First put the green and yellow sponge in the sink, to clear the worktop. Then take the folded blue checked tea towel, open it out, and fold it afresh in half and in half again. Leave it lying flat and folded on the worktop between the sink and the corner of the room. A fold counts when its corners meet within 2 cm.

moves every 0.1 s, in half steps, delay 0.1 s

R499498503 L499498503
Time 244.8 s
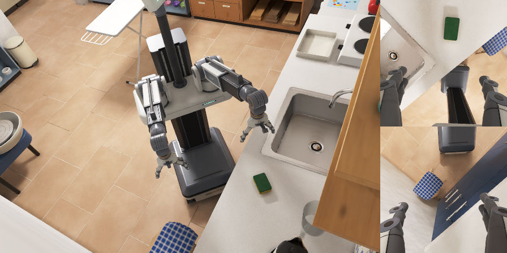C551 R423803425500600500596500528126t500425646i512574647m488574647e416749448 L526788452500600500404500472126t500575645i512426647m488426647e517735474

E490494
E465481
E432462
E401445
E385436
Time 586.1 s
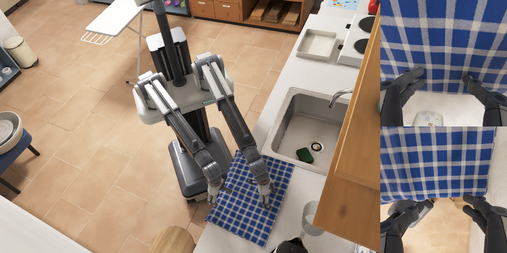C551 R473836404500600500452499412070t500456645i512543647m488543647e460775426 L535850400523596482548505588069t500543646i512457647m488457646e514788435

L525496487491498490500
L525496489491498490500
L519496491493500490500
hold
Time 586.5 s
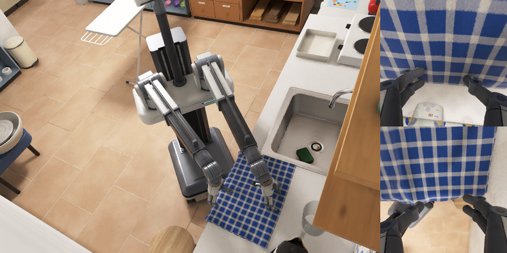C551 R473836404500600500452499412070t500456645i512543647m488543647e460775426 L541849397531592477548506588070t500544645i512457647m488457646e515790435

hold
hold
hold
L491494505499500497500
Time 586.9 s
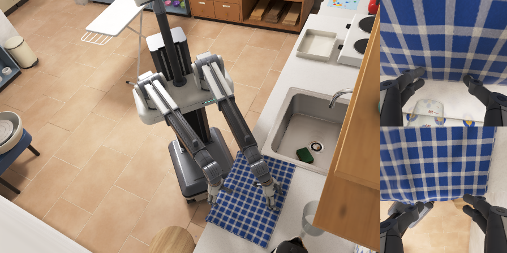C551 R473836404500600500452499412070t500456645i512543647m488543647e460775426 L542849396532592476548506587070t500544645i512457647m488457646e515790435

L483492510497500497500
L471494516497500497500
L467500520497498497500
L470504517
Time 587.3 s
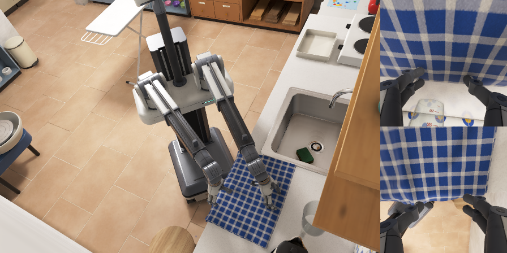C551 R473836404500600500452499412070t500456645i512543647m488543647e460775426 L538849398534591474548507587070t500544645i512457647m488457646e510791439

L479504513
hold
L497500503
hold
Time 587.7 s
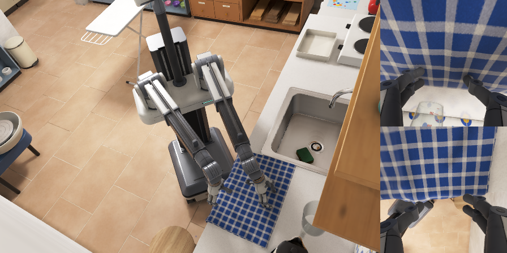C551 R473836404500600500452499412070t500456645i512543647m488543647e460775426 L535850400535590474548507588070t500544645i512457647m488457646e507791441

Lt500500501i500499500
Lt500499501
hold
hold
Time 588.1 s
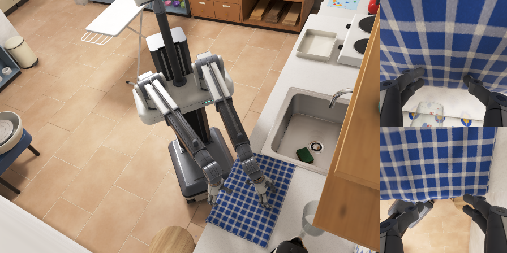C551 R473836404500600500452499412070t500456645i512543647m488543647e460775426 L535850400535590474548506588070t500544646i512457647m488457646e507791440

Li500500499
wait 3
Li500500501
hold
Lt500499500
hold
hold
L505500498
L514500493t500499499
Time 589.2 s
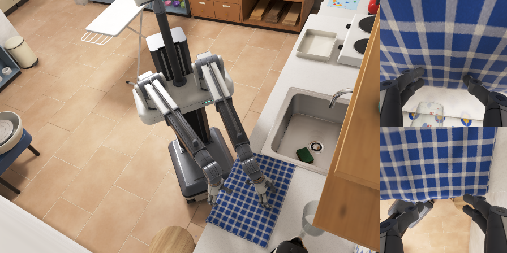C551 R473836404500600500452499412070t500456645i512543647m488543647e460775426 L535850400535590475548506588070t500544646i512457647m488457646e507791440

L519500491
L522500490
L522500490t500501500
L522500490
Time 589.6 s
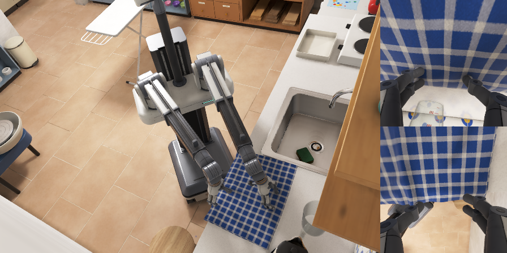C551 R473836404500600500452499412070t500456645i512543647m488543647e460775426 L539850398534590474548507588069t500543645i512457647m488457646e511791438

L522500490
L522500490
L517500492
hold
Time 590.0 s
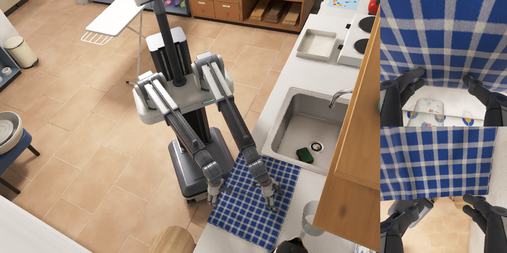C551 R473836404500600500452499412070t500456645i512543647m488543647e460775426 L542850396534590474548507588070t500544645i512457647m488457646e514791436

L504500502t500501501
Li500500499
hold
R504498506501484498500
R509498509501462498500 L502496501
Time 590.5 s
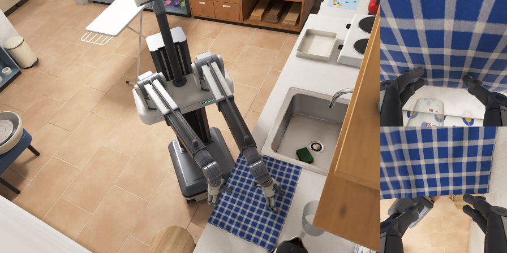C551 R473836404500600500453500412070t500456645i512543647m488543647e460775426 L542850396535590474548506588069t500543646i512457646m488457646e514791436

R516500514500436500500 L502490501i500500501
R521502516500414500500 L501486503
R524502520500400500500 L500482504
R524502520500396500500 L499482502
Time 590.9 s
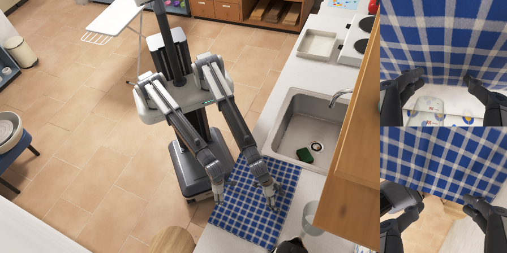C551 R477837407500600500509500400070t500456645i512543647m488543647e463776428 L543848396535590474548507588071t500545646i512457647m488457646e514790436

R526502520500398500500 L499482502t500499500
R526504520500398500500 L498484504
R524504520500398500500 L498484505
R524504520500396500500 L498486505499500502500
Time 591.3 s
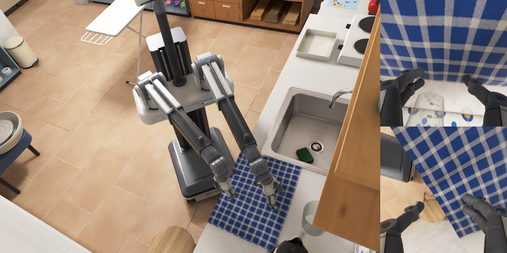C551 R482838411500600500573500432070t500456645i512543647m488543647e468777432 L543845396535590474548507588070t500544646i512457647m488457646e514787436

R524504520500396500500 L499488508501502507500
R524506520500396500500 L500488511502502514500
R524506520500398500500 L499490513503502517500
R524506520500398500500 L497492512503502517500
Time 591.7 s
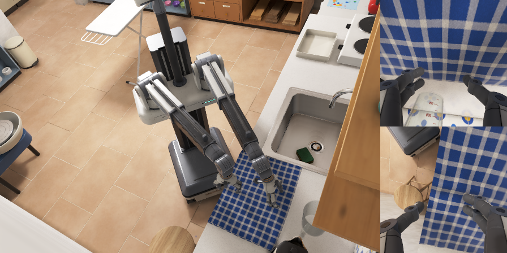C551 R487840414500600500600500498070t500456645i512543647m488543647e472778435 L542843398527593475548509587070t500544646i512457647m488457646e518784437

R524506520500398500500 L496492514503502517500
R525506518500398500500 L496492514501502518500
R523506517500404500500 L496492514502502516500
R521506516500412500500 L499492513502502514500
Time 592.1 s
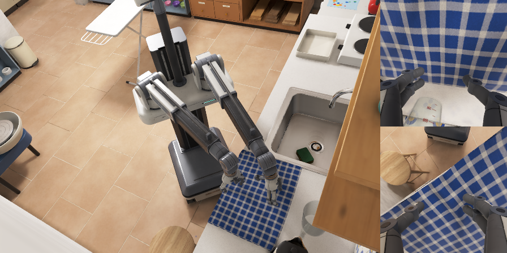C551 R493842418500600500577500564070t500456645i512543647m488543647e477780438 L541842400515596476548514587070t500544646i512457647m488457646e523782439

R516504514500428500500 L498494510501502512500
R510502511500446500500 L499496508500502509500
R506500507500470500500 L498496505
L498496504501500503500
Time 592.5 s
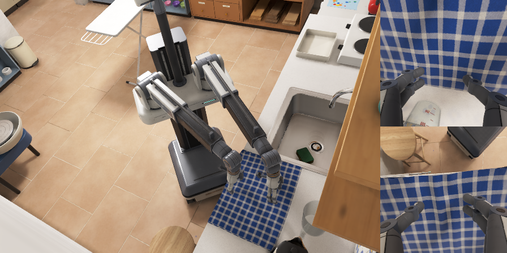C551 R495843420500600500547500588070t500456645i512543647m488543647e479781439 L541842402509597477548516586070t500544646i512457647m488457646e526781439

hold
R499498502500500500500
hold
R499500502
R499518502
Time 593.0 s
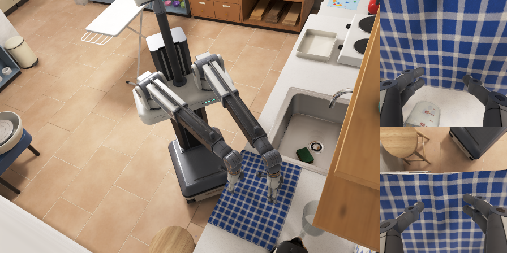C551 R496843420500600500545500589070t500456645i512543647m488543647e479781439 L541842402508597477548516586070t500544646i512457647m488457646e526781439

R500540500501500498500
R500538500
hold
hold
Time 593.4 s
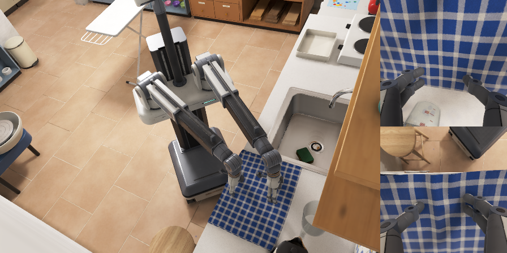C551 R496850420501600501545499589070t500456645i512543646m488543646e479786439 L541842402508597477548516586070t500544646i512457647m488457646e526781439

hold
hold
R499500502
hold
hold
R497502501
Rt500500501
Rm500500501
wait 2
R496502505i500500501
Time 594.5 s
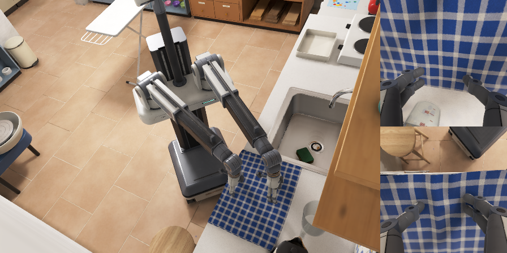C551 R496850420501600501545499589070t500456646i512543646m488543647e479786439 L541842402508597477548516586070t500544646i512457647m488457646e526781439

R487500510
R481500513
R476502515t500501500
R476502515
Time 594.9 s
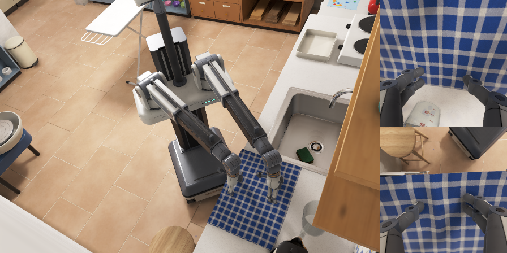C551 R494849421501600501545499589070t500456646i512543647m488543647e477786440 L541842402508597477548516586070t500544646i512457647m488457646e526781439

R476500515
R476500515
R476502515m500499500
R479502513t500500499m500499499
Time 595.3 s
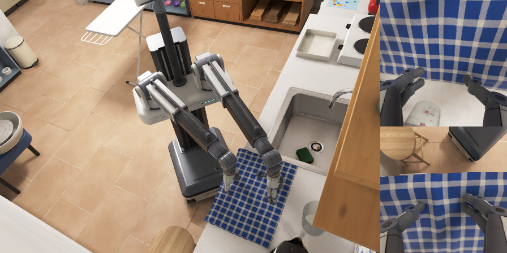C551 R489849424501600501545499589070t500456646i512543647m488543647e472786444 L541842402508597477548516586070t500544646i512457647m488457646e526781439

R487502510i500500499
Rt500500499
hold
R497500501m500501500
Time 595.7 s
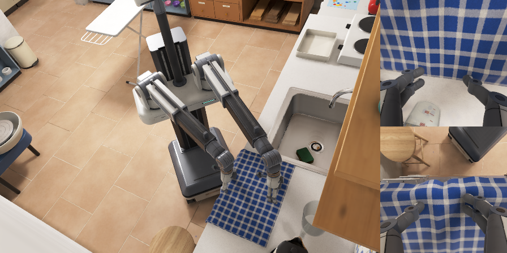C551 R487850425501600501545499589070t500456645i512543646m488542646e471787445 L541842402508597477548516586070t500544646i512457647m488457646e526781439

hold
Ri500500501
Rt500500501 L490500502503498499500
Rm500501501 L478506501506498496500
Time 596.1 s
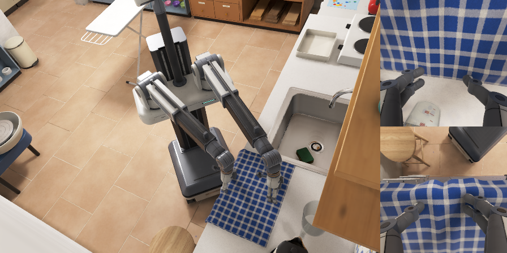C551 R487850425501600501545499589070t500456645i512543646m488543646e471787444 L541842402508597477548516586070t500544646i512457647m488457646e526781439

L462512501508498493500
L455516502510496491500
L457520503508496493500
L465522500503496493500
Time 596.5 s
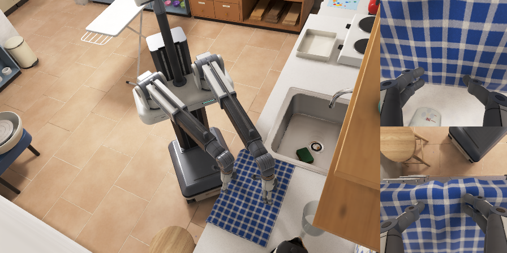C551 R487849425501600501545499589070t500456646i512543647m488543647e471786444 L534845402513598484546508588070t500544646i512457647m488457646e516784436

L480522500
L491518500
L499510502
hold
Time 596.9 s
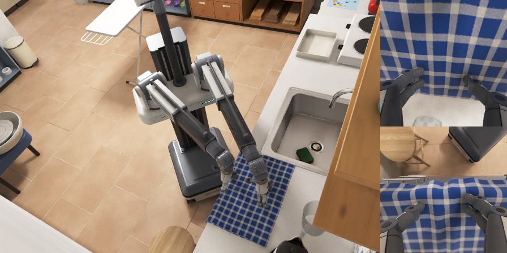C551 R487849425501600501545499589070t500456646i512543647m488543647e471786444 L530850402516597485545507589070t500544646i512457647m488457646e513787435

L499502502
hold
Lt500501500
hold
L499502502t500501499
R497502503
Ri500499500 L499504502
Rm500499500
Rm500499500 L499502502
R497502501m500499500 Lt500500501
Rm500500499
Rm500501500
Rm500501500
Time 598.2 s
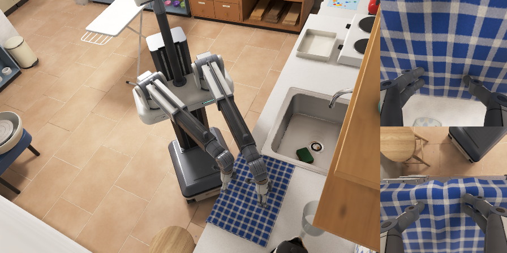C551 R487849425501600501545499589070t500456646i512543647m488543646e471787445 L530850402517597485545506589070t500544645i512457647m488457646e513788435

Rm500500501 Lt500501501
R497504501t500500499 L499504502500500500500
L499504502503500499500
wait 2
L499504502
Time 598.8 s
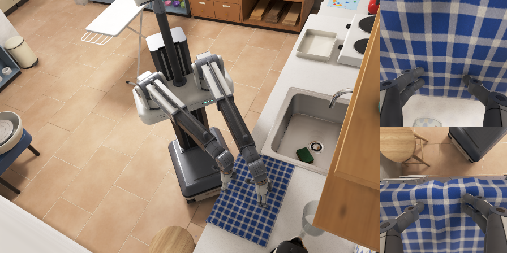C551 R487850425501600501545499589070t500456645i512543647m488543647e471787444 L530850402517598487546504589070t500544646i512457647m488457646e513788434

R497502501
R497502501499500502500t500500501
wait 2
Rt500505500i500495500m500495500 Lt500496500i500505500m500505500
R497504501500500500500
Lt500495500m500505500
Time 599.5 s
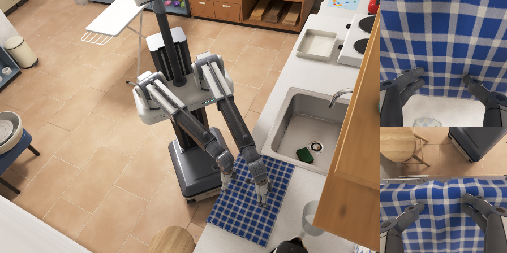C551 R487849425501600501545499589069t500456646i512543647m488543647e471787444 L530850402517598486546504589069t500544646i512457647m488458646e513788434

Rt500505500i500495500m500495500 Li500505500m500505500
Rt500505500i500495500m500495500 Lt500495500i500505500m500505500
Rt500505500i500495500m500495500 Li500505500m500505500
Rt500505500i500495500m500495500 L500506500t500495500i500505500m500505500
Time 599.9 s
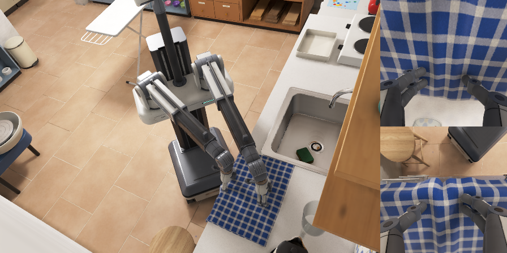C551 R487850425501600501545498589059t500462645i512538646m488538647e471787444 L530850402517598487545504589061t500541646i512461647m488464646e513788434

R497504501502500501500t500505500i500495500m500495500 L500504500497500501500t500495500i500505500m500505500
Rt500505500i500495500m500495500 Li500505500m500505500
Rt500505500i500495500m500495500 Lt500495500i500505500m500505500
Rt500505500i500495500m500495500 L500506500497500501500t500495500i500505500m500505500
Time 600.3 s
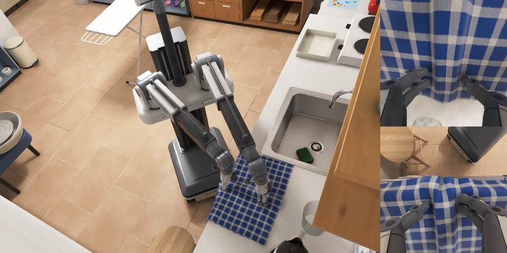C551 R487850425501600502545498589052t500465645i512534647m488534647e471787444 L530850402517598486545505589056t500540646i512465647m488469646e513788435

Rt500505500i500495500m500495500 L500504500t500495500i500505500m500505500
Rt500505500i500495500m500495500 Lt500495500i500505500m500505500
Rt500505500i500495500m500495500 L501504498497500503500t500495500i500505500m500505500
Rt500505500i500495500m500495500 Lt500495500i500505500m500505500
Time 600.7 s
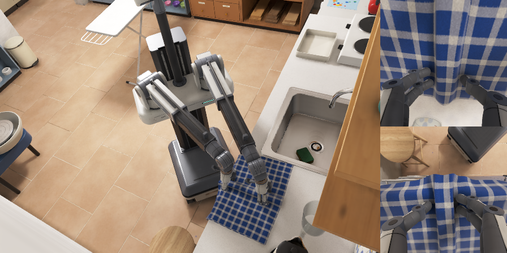C551 R487850425501600502545498589043t500470645i512530647m488530646e471787444 L530850402517597486545505589050t500538646i512469647m488475646e513788435

Rt500505500i500495500m500495500 Lt500495500i500505500m500505500
Rt500504500i500495500m500495500 L500504500497500503500t500495500i500505500m500504500
R498502499501500498500t500504500i500495500m500495500 L500504500495500502500t500495500i500505500m500504500
R498504499t500504500i500495500m500495500 L500504500495500502500t500495500i500505500m500504500
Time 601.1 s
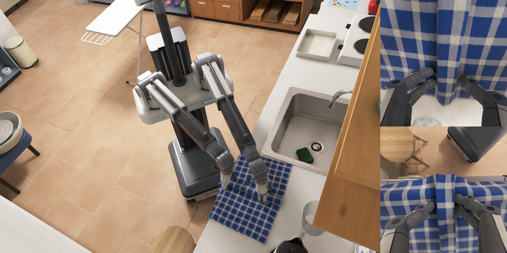C551 R487850426501600502545497589032t500476645i512524646m488525646e471787444 L530850402516597485545507589042t500537646i512475647m488480646e513788436

Rt500504500i500495500m500496500 L499506497494502504500t500495500i500505500m500504500
R500504500502500501500t500504500i500495500m500495500 L499504497494502504500t500495500i500505500m500505500
Rt500504500 L499506497494500504500t500495500i500505500m500505500
R500504500503500499500t500504500i500496500m500496500 L498506499494500504500t500495500i500505500m500505500
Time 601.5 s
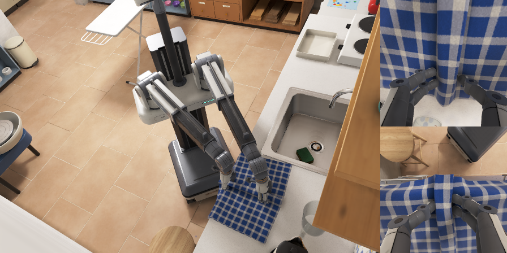C551 R487850425502600503545497589025t500479645i512520646m488521646e470787443 L530849402515597482545509589036t500535646i512480647m488484646e514788437

Rt500504500i500495500m500496500 L498504499t500495500i500505500m500505500
Rt500504500m500496500 Lt500495500i500505500m500505500
Rt500504500i500495500m500495500 Lt500495500i500505500m500505500
Rt500504500i500495500m500495500 Lt500495500i500505500m500505500
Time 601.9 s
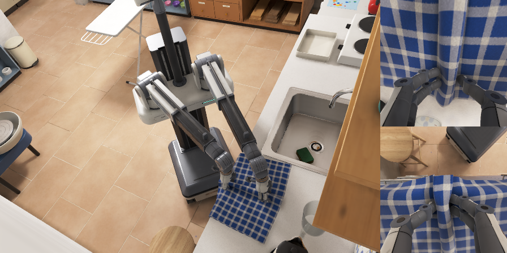C551 R487850425502600504545496589017t500482645i512516647m488517646e470787443 L530849402514597481545511589028t500533646i512485647m488490647e514787438

Rt500504500i500495500m500495500 Lt500495500i500505500m500505500
R497504501t500505500i500495500m500495500 Lt500495500i500505500m500505500
Rt500499500i500494500m500495500 Lt500495500i500505500m500505500
Rt500499500i500494500m500494500 Lt500495500i500506500m500505500
